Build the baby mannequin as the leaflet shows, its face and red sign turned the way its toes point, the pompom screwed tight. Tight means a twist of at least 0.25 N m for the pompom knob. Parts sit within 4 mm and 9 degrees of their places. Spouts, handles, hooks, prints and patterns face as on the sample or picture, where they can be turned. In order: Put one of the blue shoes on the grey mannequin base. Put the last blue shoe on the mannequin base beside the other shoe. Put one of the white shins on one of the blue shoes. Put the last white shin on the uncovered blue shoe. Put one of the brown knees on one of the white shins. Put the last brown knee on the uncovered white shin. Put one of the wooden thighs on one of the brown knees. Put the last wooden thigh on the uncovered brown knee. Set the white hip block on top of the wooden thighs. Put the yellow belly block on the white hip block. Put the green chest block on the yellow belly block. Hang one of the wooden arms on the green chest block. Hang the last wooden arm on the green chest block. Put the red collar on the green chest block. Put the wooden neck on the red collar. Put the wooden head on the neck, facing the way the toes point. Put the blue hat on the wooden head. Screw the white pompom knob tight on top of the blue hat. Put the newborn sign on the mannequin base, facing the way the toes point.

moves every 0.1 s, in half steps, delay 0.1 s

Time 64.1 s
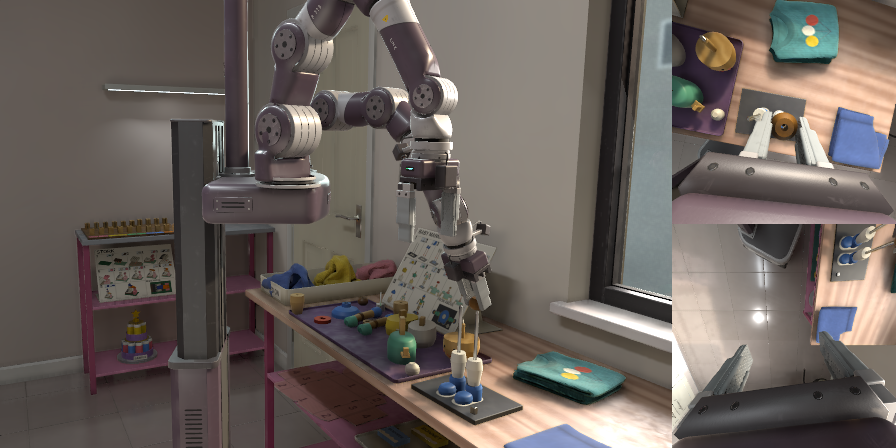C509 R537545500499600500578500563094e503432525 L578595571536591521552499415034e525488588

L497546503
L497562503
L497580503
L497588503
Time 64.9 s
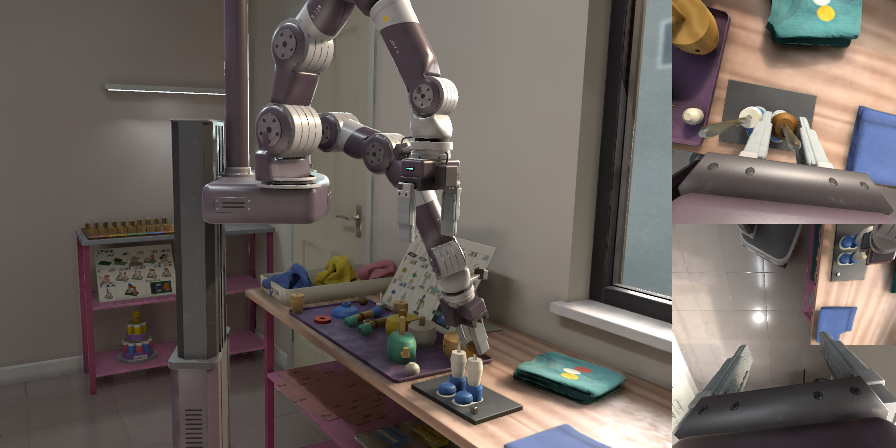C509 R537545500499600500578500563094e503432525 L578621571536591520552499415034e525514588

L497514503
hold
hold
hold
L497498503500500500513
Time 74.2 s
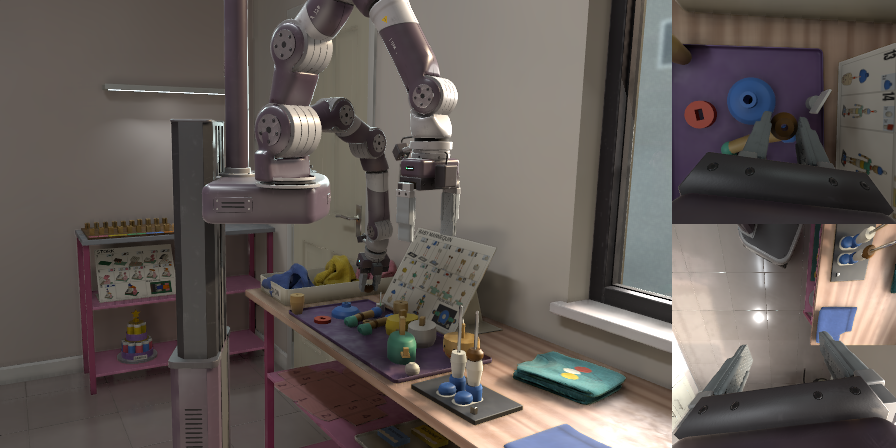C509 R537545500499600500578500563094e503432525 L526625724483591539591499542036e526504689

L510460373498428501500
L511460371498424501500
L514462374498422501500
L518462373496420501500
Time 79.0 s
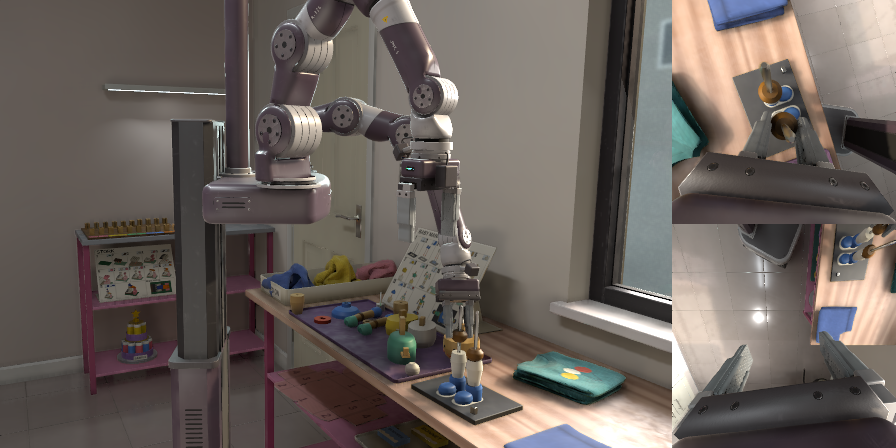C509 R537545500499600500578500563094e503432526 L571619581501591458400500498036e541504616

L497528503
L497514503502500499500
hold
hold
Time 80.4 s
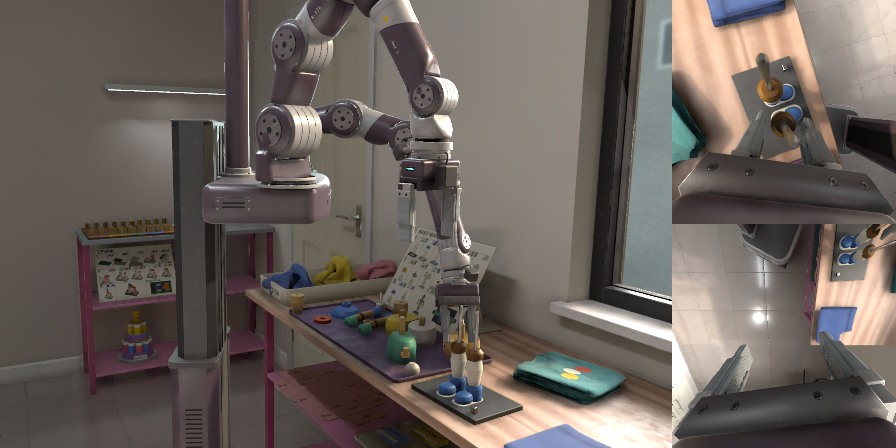C509 R537545500499600500578500563094e503432525 L571615581502591459400501497046e541500615

L498384501
L495394505
L492418525
L489446551501502502500
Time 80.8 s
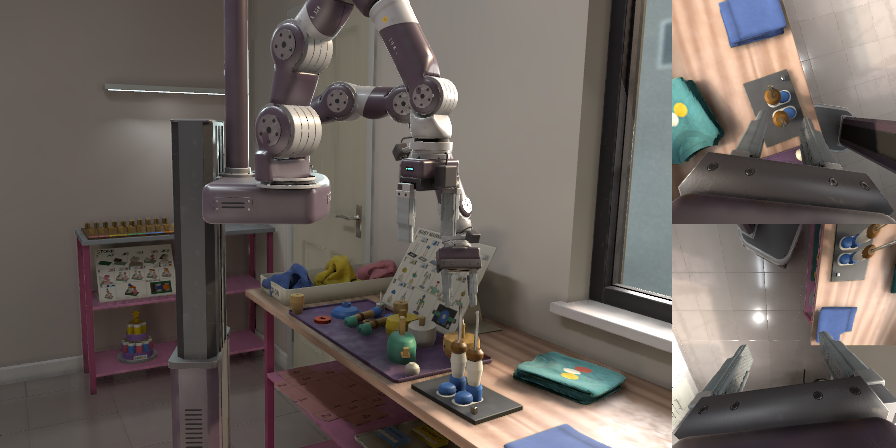C509 R536545500499600500578500563094e503432525 L571594583502591459400501497046e539480617

L485474591504502501500
Re500500500 L480496627509502502517e514474571
L476514645511502501500
L475526649513504501500
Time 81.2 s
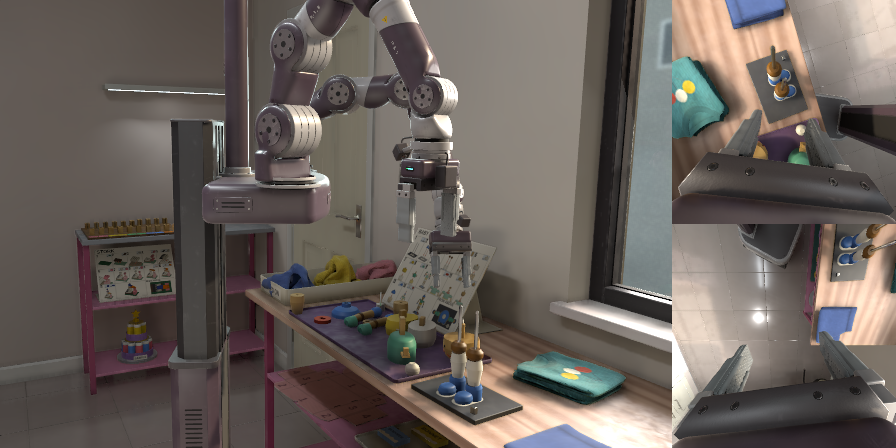C509 R537545500499600500578500563094e503432526 L568592605502593463400501498063e541474631

L475532649515504500500
L476536645516504500500
L474540645517504502500
L474542645519504501500
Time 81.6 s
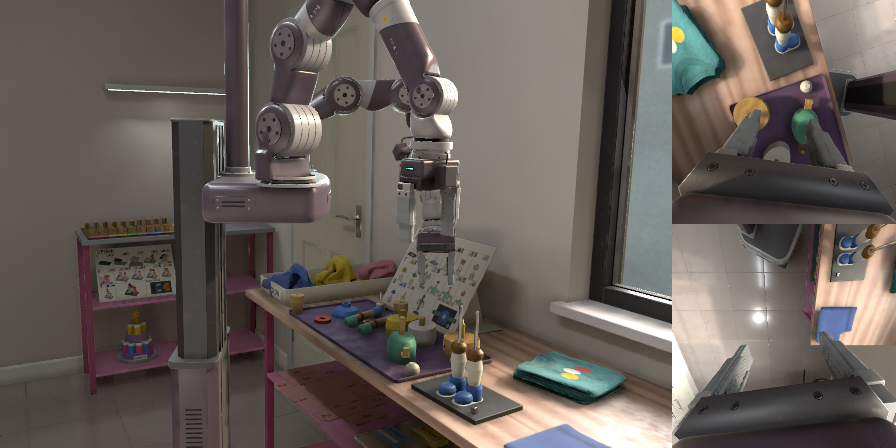C509 R537545500499600500578500563094e503432525 L563599635500596473400501502063e542478649

L477544647518504499500
L477546647518504499500
L477546647518504499500
L477546647518504499500
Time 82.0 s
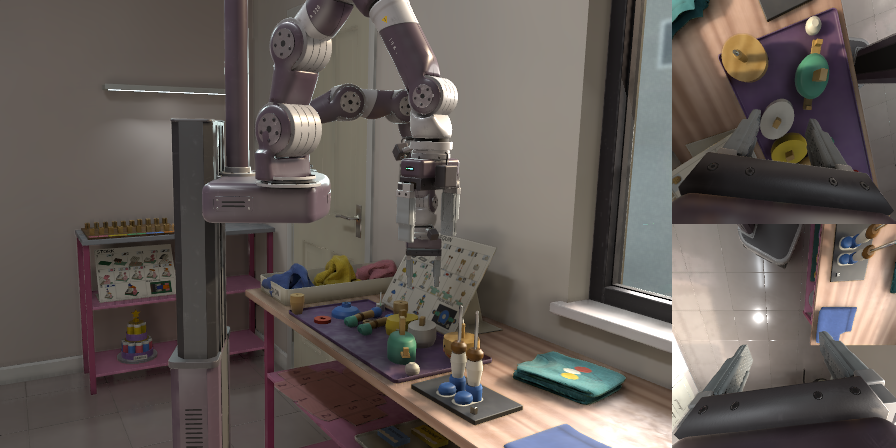C509 R537545500499600500578500563094e503432525 L559608665500599484400501505063e540485668

L476546645518502499500
L478546642516502500500
L478546642516502498500
L477546639514502498500
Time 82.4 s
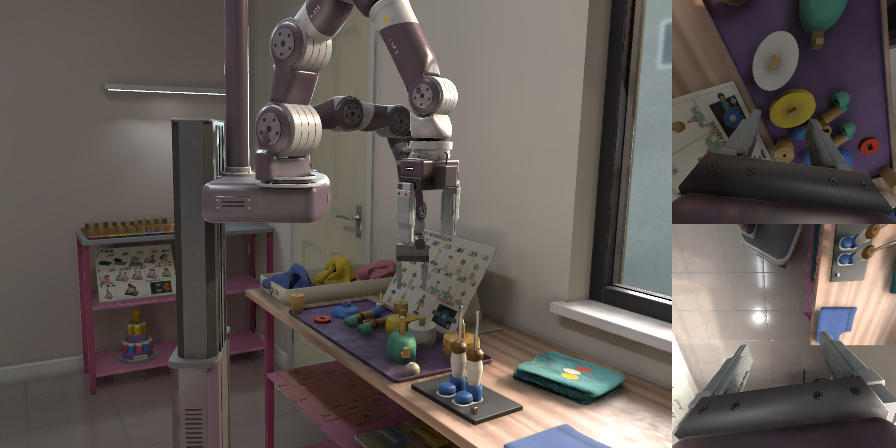C509 R537545500499600500578500563094e503432525 L555618695500600494400501507063e534495685

L479542623512502499500
L481540602508502500500
L487534570
L493526537
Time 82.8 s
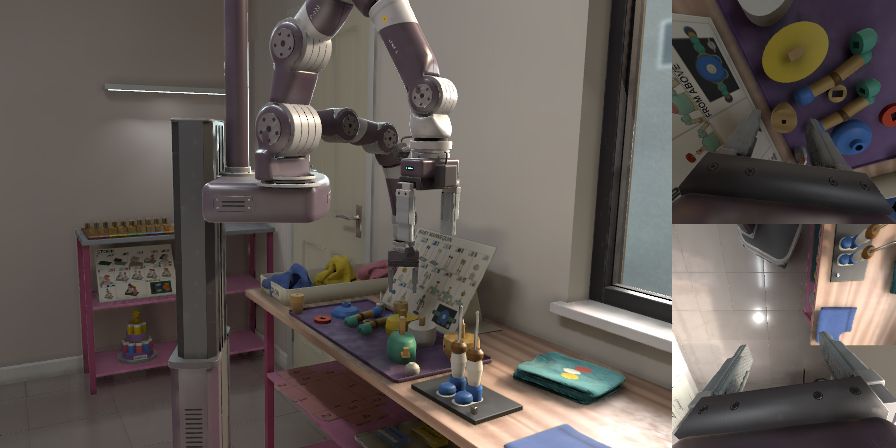C509 R536545500499600500578500563094e503432525 L551626716500600499400501508063e527507695

L495514514504500499500
hold
hold
hold
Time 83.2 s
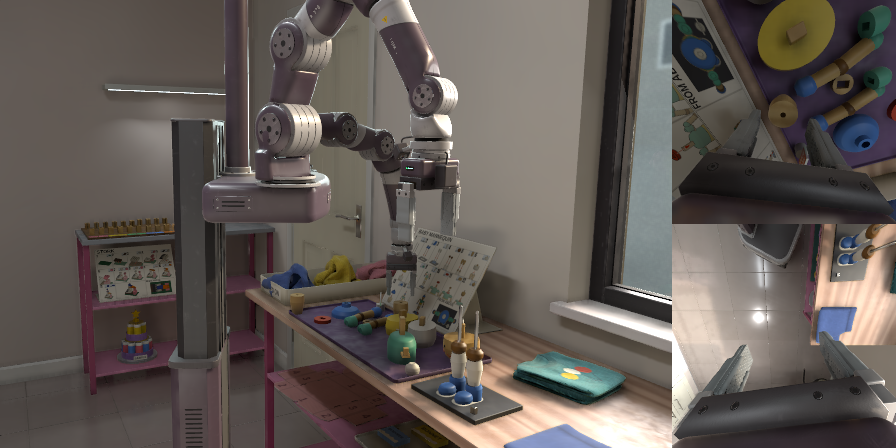C509 R537545500499600500578500563094e503432525 L551628718501600500400501508063e526509695

hold
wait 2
L499498498
hold
L499498498
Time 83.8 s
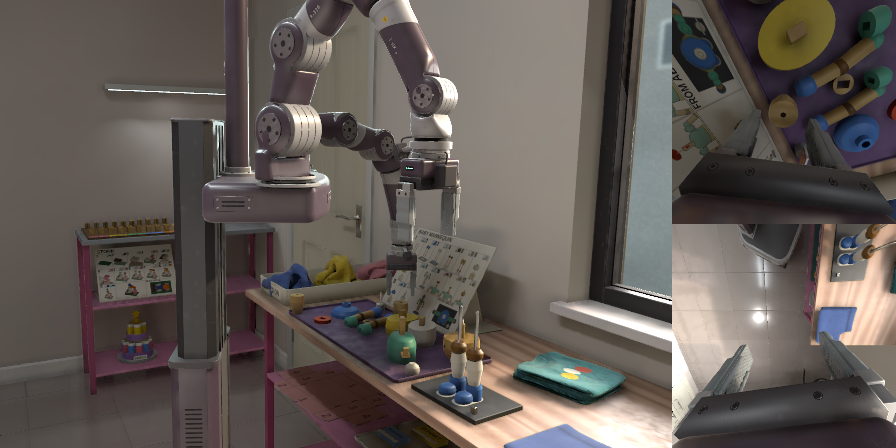C509 R537545500499600500578500563094e503432525 L551628718501600500400501508063e527509695

hold
hold
L499518498
L500536500
L500550500
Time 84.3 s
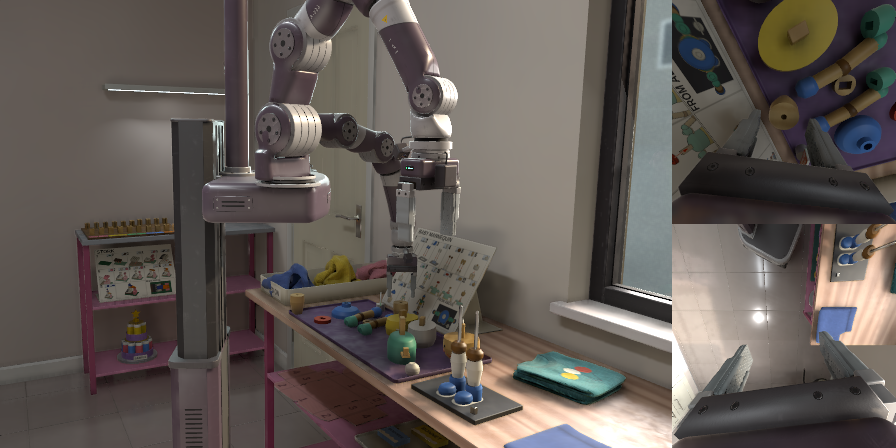C509 R537545500499600500578500563094e503432525 L551632717501600500400501508063e526514695

L498554501
L498546499
L498528499
L499512498
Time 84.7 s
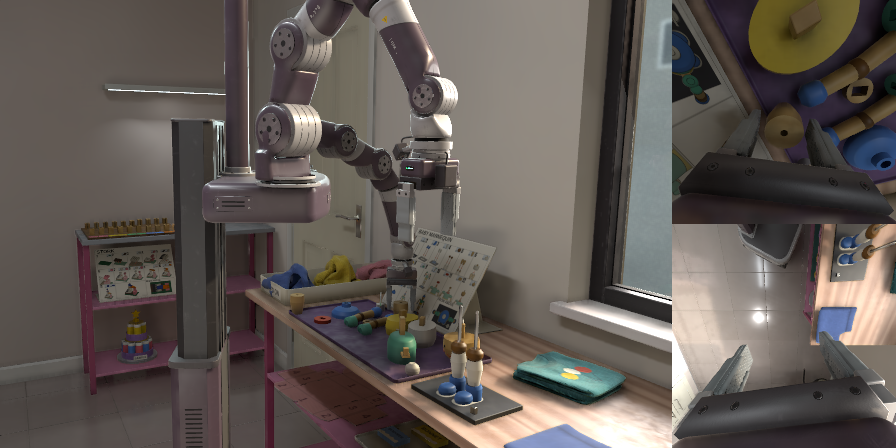C509 R537545500499600500578500563094e503432525 L551641718500600500400500508063e524524693

hold
hold
L498498499500500500460
L498498501500500500460
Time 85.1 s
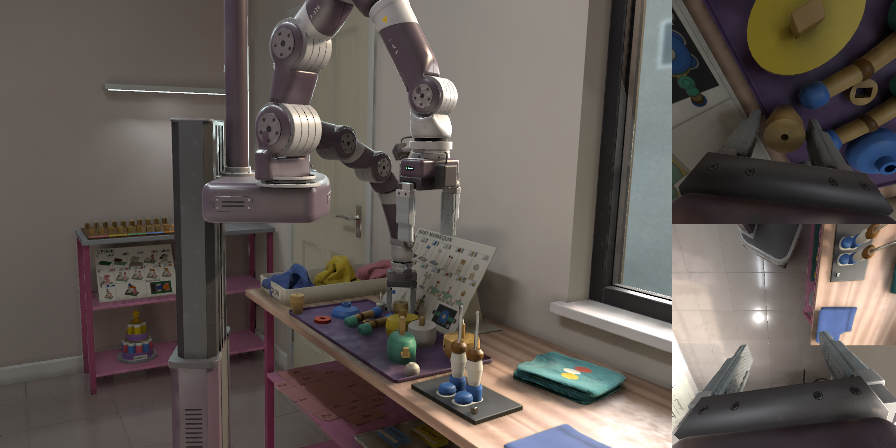C509 R537545500499600500578500563094e503432525 L551642717501600500400501508059e524525693

L498498501500500500460
L498498501500500500490
L498498499500500500490
L498498499500500500490
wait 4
L498480499
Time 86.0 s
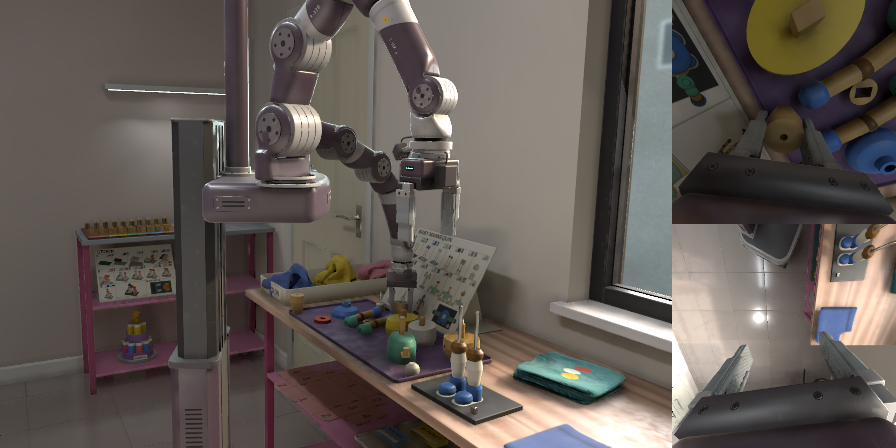C509 R537545500499600500578500563094e503432525 L551642718500600500400500508046e524525693

L499458496
L508428481
L518408460
L532404425
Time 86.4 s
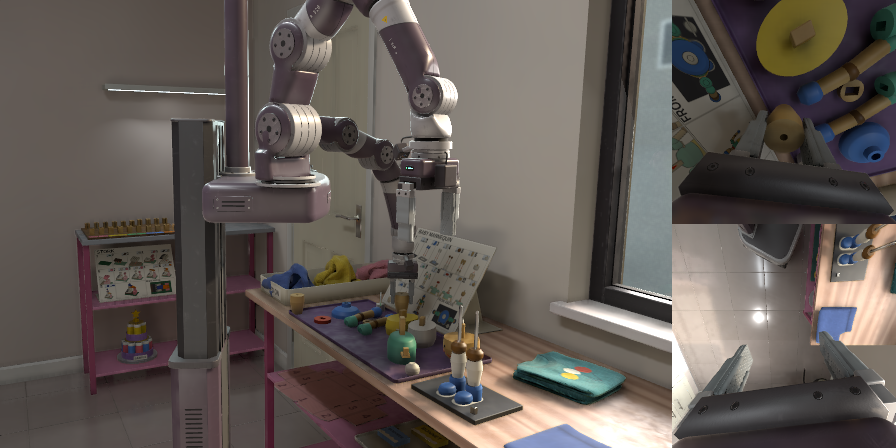C509 R537545500499600500578500563094e503432525 L553629714501600501400501508046e529510693

L540416394
L545426374498502501500
L544436368498504501500
L541442365
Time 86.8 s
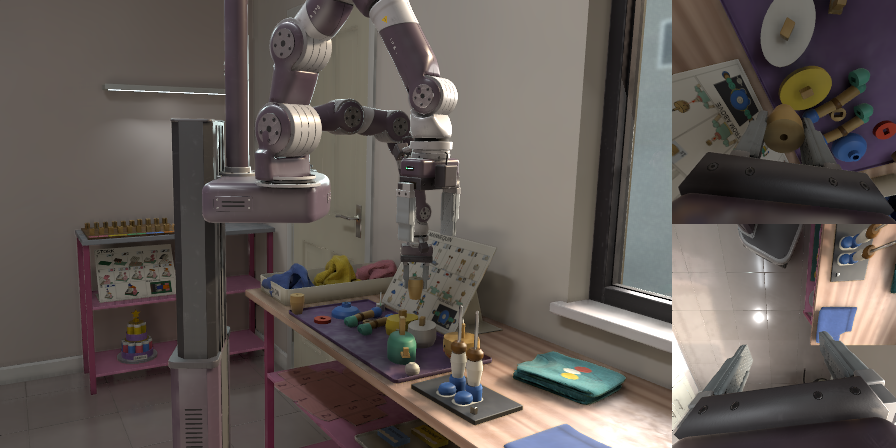C509 R537545500499600500578500563094e503432525 L563614690501600501400501509046e538492678

L537446364498502501500
L534448363498502501500
L534450361
L529452360498504501500
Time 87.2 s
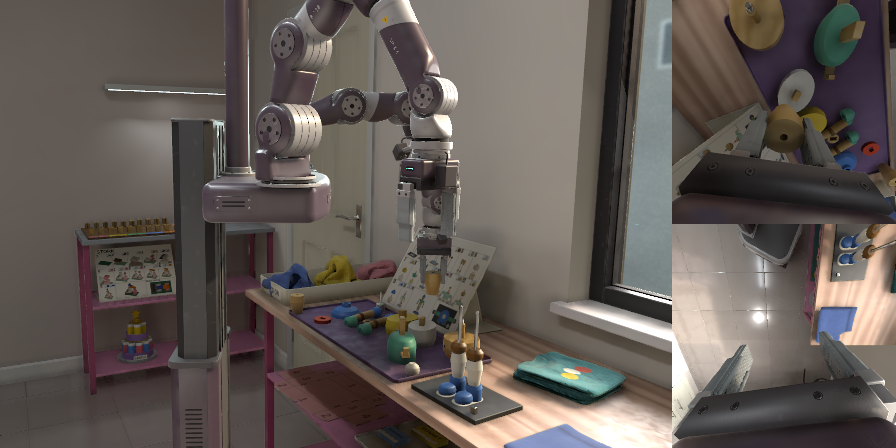C509 R537545500499600500578500563094e503432525 L570604662501600501401501510046e543482657

L527452358
L522454358
L520454356498502501500
L516456355496504501500
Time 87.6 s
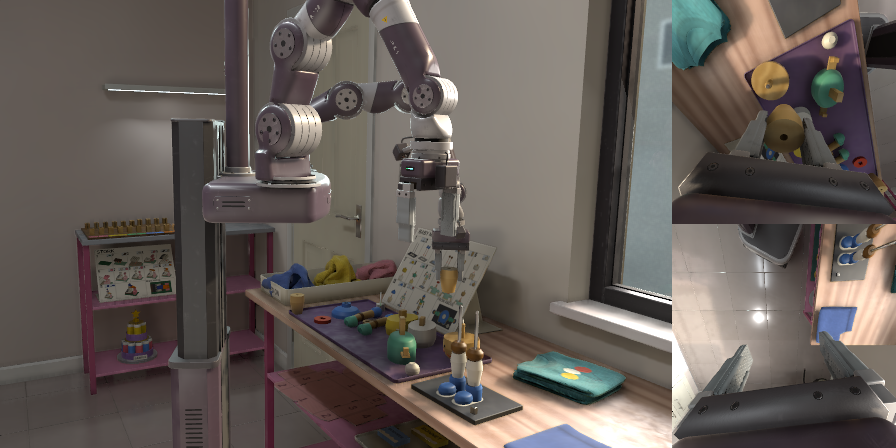C509 R537545500499600500578500563094e503432525 L576594633501600501401501512046e543475635

L514458356
L509462355498502501500
L507464353498502501500
L502470351
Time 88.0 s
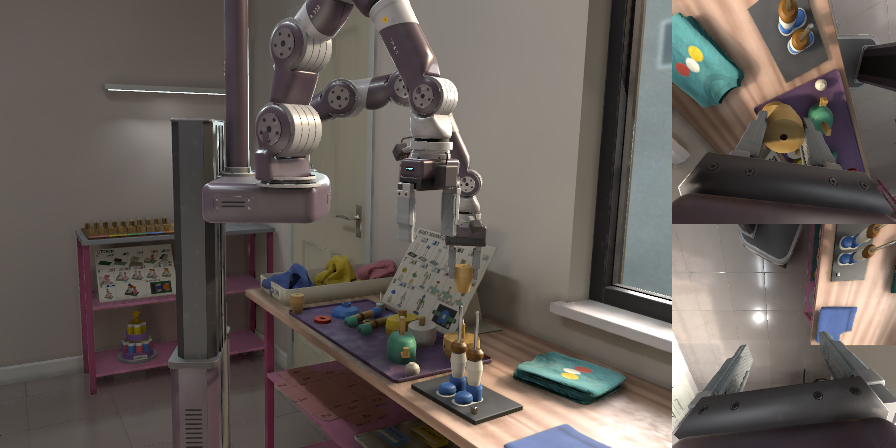C509 R537545500499600500578500563094e503432525 L578586603500600500401500514046e539473617

L499476355498502499500
L494486367
L493496388
L495508425
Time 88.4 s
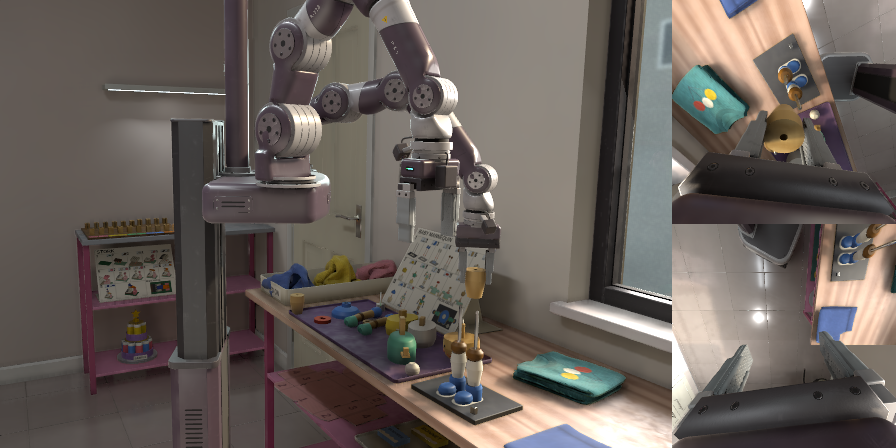C509 R537545500499600500578500563094e503432526 L578584576500600500401501515046e534479602

L495514458
L495510483
hold
hold
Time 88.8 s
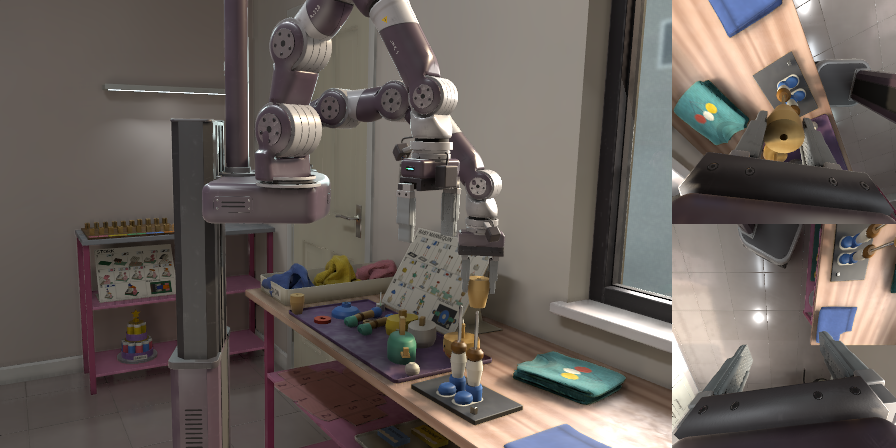C509 R537545500499600500578500563094e503432526 L577586570501600499401501515046e533482599

hold
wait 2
L499498502
L499498504
hold
